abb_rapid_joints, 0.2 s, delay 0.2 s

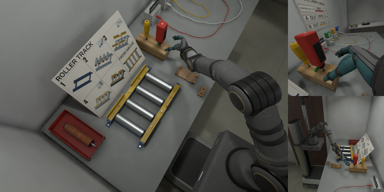R joints 22 49 -16 93 6 -22 76, 583 -354 130, 82 1 -58, 1 -100 0, 74, tips 12 -3 105, 18 82 106, 3 85 105. Torso joints 556. Base. Camera 403 176 813, 19 -30 -94, -84 -54 0
MoveAbsJ [22.0,49.4,-16.2,92.7,6.2,-22.3,76.4], vmax, fine, tool0;
g_MoveTo 74.4;
Set_thumb [12.5,-3.1,105.1];
Set_index [17.8,82.4,105.7];
Set_middle [3.3,85.4,105.5];
Set_torso [556.3];
Set_base [0.0,0.0,0.0];

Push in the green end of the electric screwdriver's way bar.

MoveAbsJ [19.0,59.9,-18.7,77.2,13.4,-16.3,74.5], vmax, fine, tool0;
g_MoveTo 74.2;
Set_thumb [12.5,-4.8,104.6];
Set_index [17.8,83.1,105.2];
Set_middle [3.3,82.7,105.4];
Set_base [-0.1,0.0,0.0];
